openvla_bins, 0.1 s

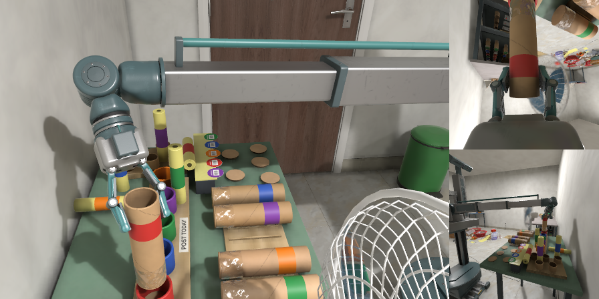R -124 103 555, 35 93 -13, 85 -26 46, 51. Base. Camera 599, 0 -86 -51

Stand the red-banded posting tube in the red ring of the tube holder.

128 128 128 128 128 128 127 128 128 128
